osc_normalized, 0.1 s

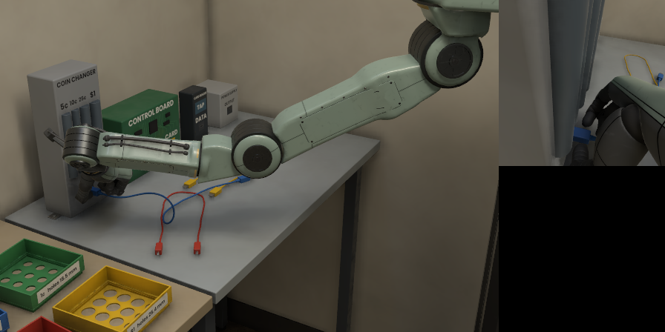R 816 91 39, 45 -15 -88, -33 -94 -1, 17, tips 19 31 129, 23 80 131, 8 53 80, -14 51 71. Camera 46 1352 782, 27 -86 -42, -95 -30 0

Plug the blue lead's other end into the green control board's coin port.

[-0.004, 0.003, 0.002, 0.000, 0.000, 0.000, 0.62, 0.005, 0.004, -0.007, 0.000, 0.000, 0.000, 0.000, -0.001, 0.015, 0.000, -0.005, 0.014]
